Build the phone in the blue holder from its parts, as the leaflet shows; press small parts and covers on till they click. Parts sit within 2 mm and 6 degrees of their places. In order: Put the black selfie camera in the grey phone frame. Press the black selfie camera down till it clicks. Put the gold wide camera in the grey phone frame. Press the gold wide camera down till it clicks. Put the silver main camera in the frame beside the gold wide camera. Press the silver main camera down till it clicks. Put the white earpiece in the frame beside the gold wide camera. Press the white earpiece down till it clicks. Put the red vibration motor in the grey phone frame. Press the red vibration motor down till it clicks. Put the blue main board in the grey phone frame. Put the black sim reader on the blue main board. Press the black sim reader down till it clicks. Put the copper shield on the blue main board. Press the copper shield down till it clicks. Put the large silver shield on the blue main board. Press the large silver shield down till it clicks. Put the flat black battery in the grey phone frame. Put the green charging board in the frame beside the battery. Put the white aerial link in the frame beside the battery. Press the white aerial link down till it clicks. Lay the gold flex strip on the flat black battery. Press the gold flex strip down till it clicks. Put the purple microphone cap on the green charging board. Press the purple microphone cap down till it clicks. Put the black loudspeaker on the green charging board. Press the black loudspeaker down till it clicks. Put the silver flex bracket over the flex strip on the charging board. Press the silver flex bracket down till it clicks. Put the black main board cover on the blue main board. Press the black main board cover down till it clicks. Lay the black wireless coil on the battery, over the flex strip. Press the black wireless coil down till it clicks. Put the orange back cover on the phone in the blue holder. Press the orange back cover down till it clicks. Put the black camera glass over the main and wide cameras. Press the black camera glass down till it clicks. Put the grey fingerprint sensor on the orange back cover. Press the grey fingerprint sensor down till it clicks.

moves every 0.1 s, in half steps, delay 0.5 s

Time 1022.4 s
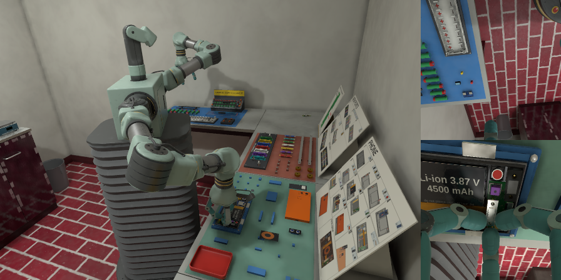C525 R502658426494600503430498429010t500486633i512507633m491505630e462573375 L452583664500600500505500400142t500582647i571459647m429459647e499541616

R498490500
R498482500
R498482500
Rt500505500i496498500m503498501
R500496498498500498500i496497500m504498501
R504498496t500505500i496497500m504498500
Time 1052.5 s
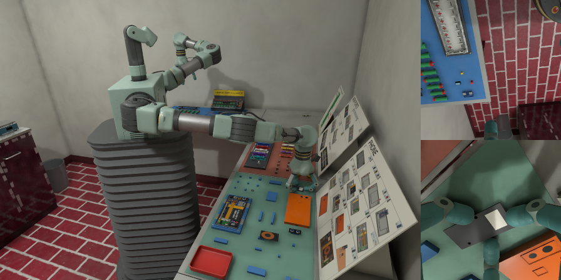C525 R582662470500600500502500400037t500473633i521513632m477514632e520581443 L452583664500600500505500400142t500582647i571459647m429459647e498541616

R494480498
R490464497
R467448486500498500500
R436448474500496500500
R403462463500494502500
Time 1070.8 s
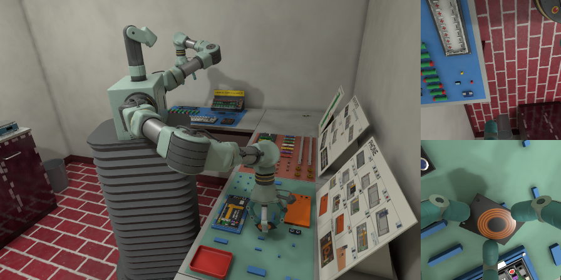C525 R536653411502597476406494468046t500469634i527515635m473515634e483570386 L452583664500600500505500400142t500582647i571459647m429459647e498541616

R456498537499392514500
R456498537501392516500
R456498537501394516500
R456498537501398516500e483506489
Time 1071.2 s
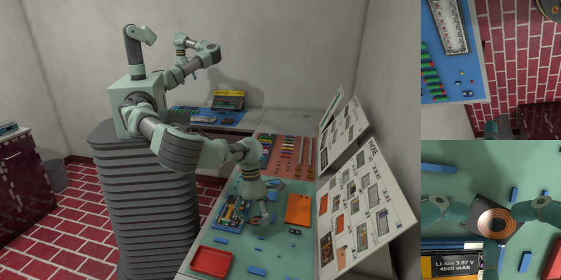C525 R529652417511597478440489421046t500469634i527515635m473515634e479567383 L452583664500600500505500400142t500582647i571459647m429459647e499541616

R458498537501400516500e490512495
R460498533503404518500
R464498531503410518500t500502499i496498498m504498498
R468498528503416516500t500502498e506502504
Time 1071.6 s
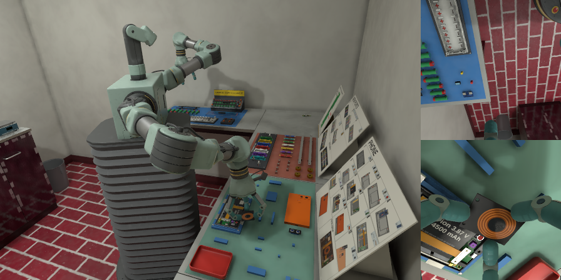C525 R522653424514598486499486401046t500469634i527515635m473515634e475566381 L452583664500600500505500400142t500582647i571459647m429459647e499541616

R474498526503422514500e508504503
R477502520503428514500i496499498
R485504513503444512500
R492504507501466508500
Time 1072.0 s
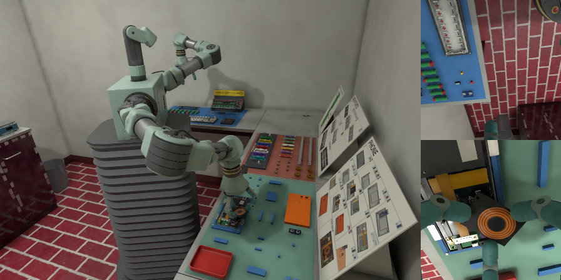C525 R515653430510599495555490417045t500470634i527515635m473515634e472567380 L452583664500600500505500400142t500582647i571459647m429459647e499541616

hold
hold
hold
Rm504500498
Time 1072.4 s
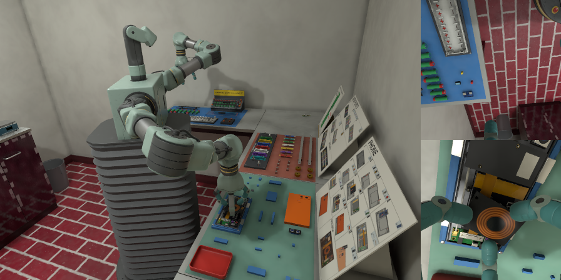C525 R511653435503600500587497451043t500471632i527514634m473514634e473568380 L452583664500600500505500400142t500582647i571459647m429459647e499541616

Rt500498502i499501500m502501500
Rt500495504i502503502m498503502
Rt500494504i504504504m496504504
Ri505504503m495504503
hold
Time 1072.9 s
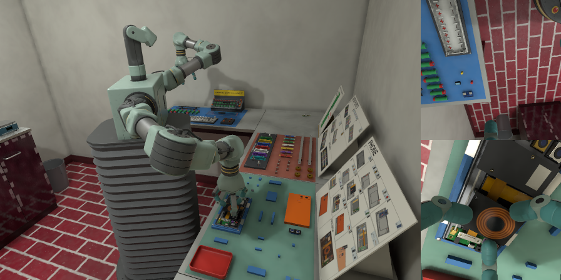C525 R510654435501600500591499460043t500472632i527513634m473513634e474567381 L452583664500600500505500400142t500582647i571459647m429459647e499541616

hold
hold
R498496500
R498486500
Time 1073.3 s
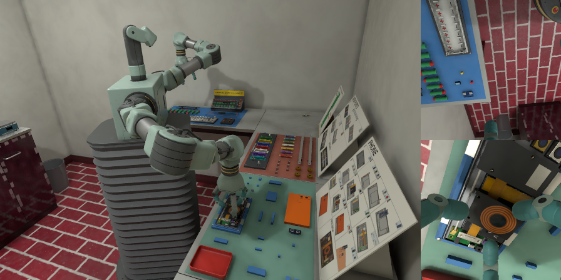C525 R510654435501600500591499459051t500466636i529516637m471517636e474567381 L452583664500600500505500400142t500582647i571459647m429459647e499541616

R498474500
R498468500
R498470500
R498478500
R498484500
R498490498
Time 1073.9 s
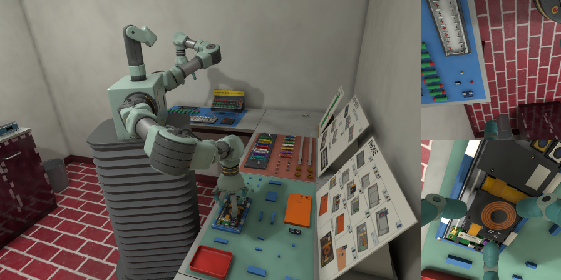C525 R510653435501600500591499459056t500465637i532518637m468518637e474567381 L452583664500600500505500400142t500582647i571459647m429459647e499541616

hold
hold
R498498500
hold
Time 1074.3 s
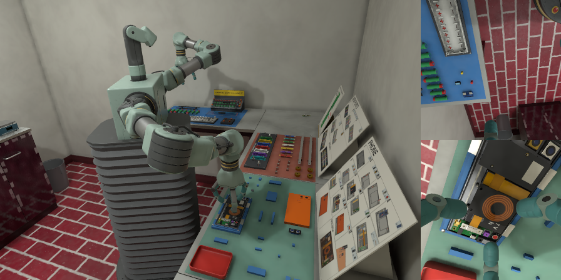C525 R510649435501600500591499459056t500465637i532518637m468518637e473565380 L452583664500600500505500400142t500582647i571459647m429459647e499541616

R498502500500498500500i499499499m501499499
R500518500500494500500
R500536500500492500500
R502544500500490500500
R502540500500492500500
R500530500500492500500
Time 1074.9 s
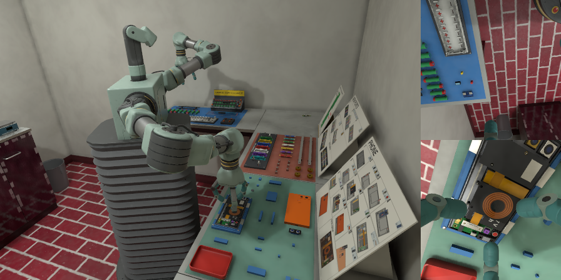C525 R510648435501600500591499459056t500465637i532518637m468518637e473565380 L452583664500600500505500400142t500582647i571459647m429459647e499541616

R498520500
R498512498
hold
hold
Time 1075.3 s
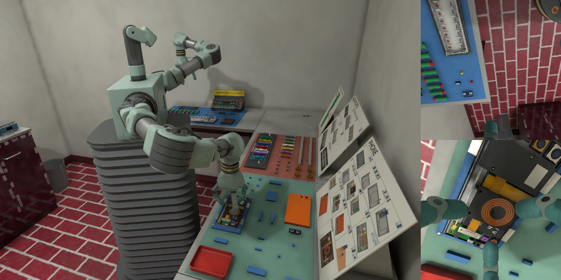C525 R510652435500600500593500463055t500465637i531517636m469518636e474567381 L452583664500600500505500400142t500582647i571459647m429459647e499541616

hold
Ri500501500
R498502500i500501501
R498504500
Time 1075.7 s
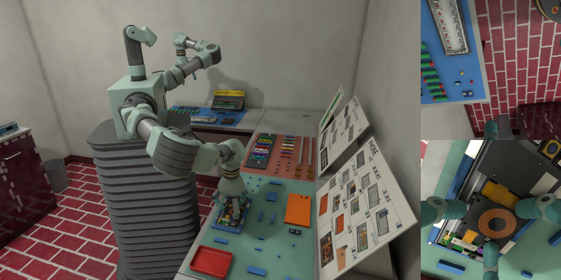C525 R511657435500600500594500466055t500465637i531517636m469518636e476569382 L452583664500600500505500400142t500582647i571459647m429459647e499541616

hold
R498506498i500501501m500500501
Rt500502498i498499498m503499498
Rt500503499i498499500m503499500
Ri496498499m504498499
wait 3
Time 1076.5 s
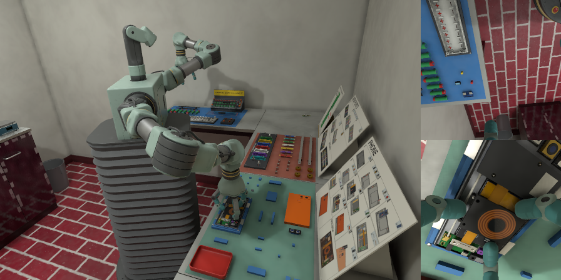C525 R511657435501600500594499466055t500465637i530517636m469517636e476569382 L452583664500600500505500400142t500582647i571459647m429459647e499541616

R500502498
hold
hold
hold
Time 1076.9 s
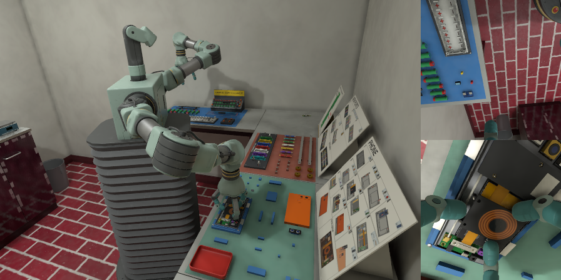C525 R511658435500600500594500466050t500465636i528516635m473516635e476569382 L452583664500600500505500400142t500582647i571459647m429459647e499541616

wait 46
R500500498
R500498498
R500494498
R500492498t500503499
R500490498
Rm501500499
Rt500503498i499500499
Rt500501499m501499499
Rt500501499m501499499
Ri499499499
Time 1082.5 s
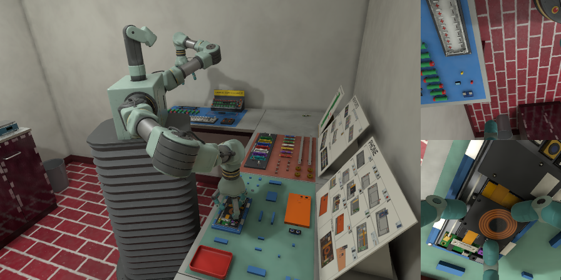C525 R511657435500600500594500466049t500465636i527515635m473515635e476569382 L452583664500600500505500400142t500582647i571459647m429459647e499541616

hold
Ri498499499m502500499
Rt500501498i497499497m502499497
hold
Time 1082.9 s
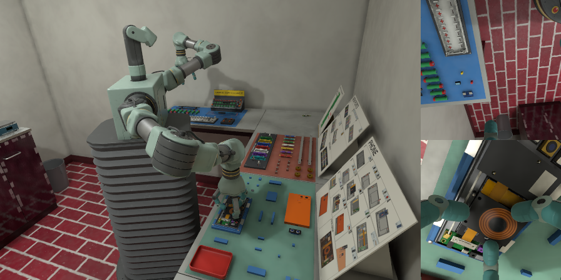C525 R511657435500600500594500466046t500468634i527515634m473515634e476569381 L452583664500600500505500400142t500582647i571459647m429459647e499541616

hold
Ri498500499m503500499
hold
hold
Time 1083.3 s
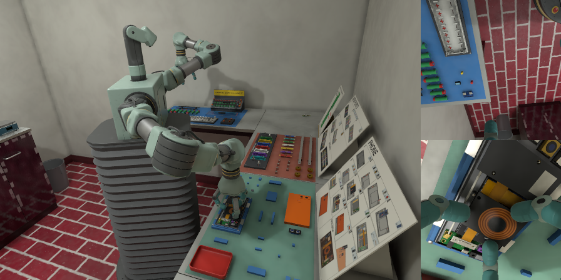C525 R511656435500600500594500466046t500469634i527515634m473515634e476569381 L452583664500600500505500400142t500582647i571459647m429459647e499541616

hold
hold
hold
hold
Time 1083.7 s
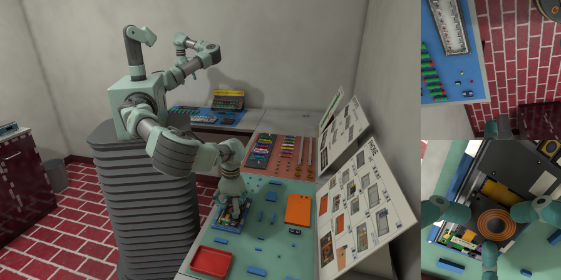C525 R511656435500600500594500466045t500470632i527514632m473514632e476569381 L452583664500600500505500400142t500582647i571459647m429459647e499541616

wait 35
R498496500502500506500
R500496500505500512500
R500494500505500516500
R500494500507500516500
R500494500505498514500
R500494500505500512500
R500496500503500508500
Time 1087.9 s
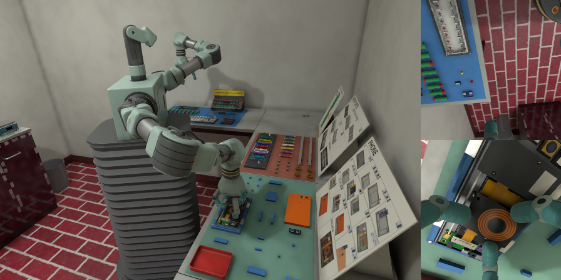C525 R511657435500600500594500466045t500470632i527514632m473514632e476569382 L452583664500600500505500400142t500582647i571459647m429459647e499541616

hold
hold
hold
hold
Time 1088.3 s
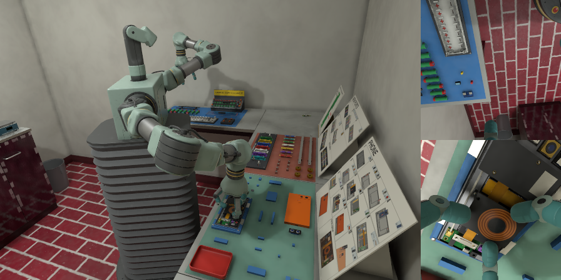C525 R511656435491599504594510466045t500470632i527514632m473514632e477568382 L452583664500600500505500400142t500582647i571459647m429459647e499541616

hold
R498498498
hold
hold
hold
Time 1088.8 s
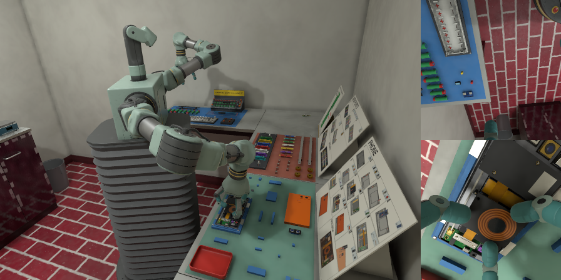C525 R511656435487599505593514467045t500470632i527514632m473514632e478568383 L452583664500600500505500400142t500582647i571459647m429459647e499541616

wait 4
R496498500
R494498500
R492498503500500502500
R492498505
R492498505
hold
R496498502
hold
hold
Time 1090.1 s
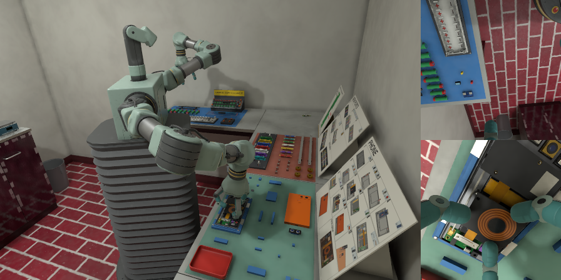C525 R510656435487599505593514467045t500470632i527514632m473514632e478568383 L452583664500600500505500400142t500582647i571459647m429459647e499541616

hold
hold
hold
hold
hold
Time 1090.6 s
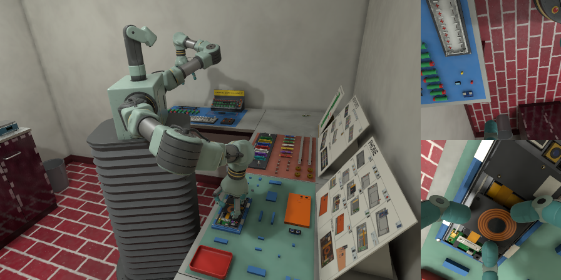C525 R510656436486599505593515466045t500470632i527514632m473514632e478568383 L452583664500600500505500400142t500582647i571459647m429459647e499541616

hold
hold
hold
R498500498
R498502498
R498504498
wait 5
R498498498
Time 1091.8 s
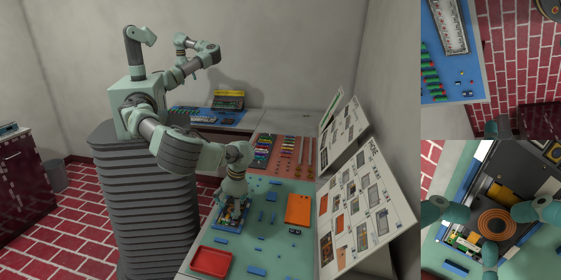C525 R510656436486599505593515467045t500470632i527514632m473514632e478568383 L452583664500600500505500400142t500582647i571459647m429459647e499541616

hold
hold
R498498500
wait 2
R498500500
R498502500
hold
R498502500
hold
R498498498m502500500
R498496498t500499501i500501501m500501501
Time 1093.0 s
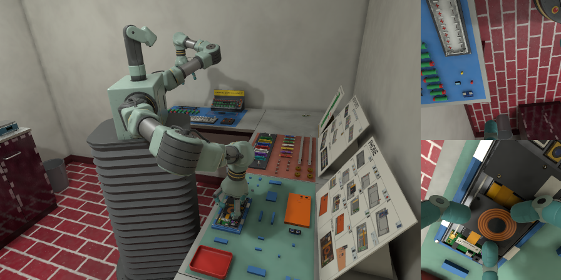C525 R510657436486599505593515467045t500470632i527514632m473514632e478569383 L452583664500600500505500400142t500582647i571459647m429459647e499541616

R498494498500502500500t500496504i503503503m498503503
R498494500t500497503i502502502m498502502
R498494500t500496503i505504505m496503504
Rt500498502i503502503
Ri502502503
Ri502502502m498501502
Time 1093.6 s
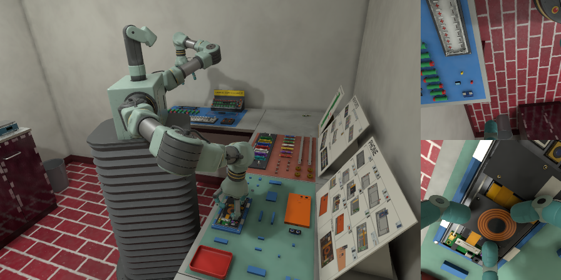C525 R510657435486599505593514467045t500470632i527514632m473515633e478569383 L452583664500600500505500400142t500582647i571459647m429459647e499541616

Ri502501502
Ri503502502m498501502
Rt500499500
Rt500499501i504502502
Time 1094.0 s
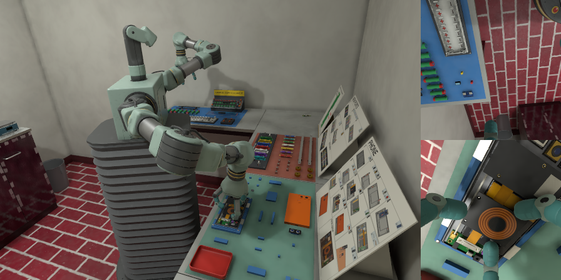C525 R510656436486599505593514466053t500465636i530517636m470517636e478568383 L452583664500600500505500400142t500582647i571459647m429459647e499541616

hold
hold
R498496500i504502502m497502501
R498492500
R498490500m497502501
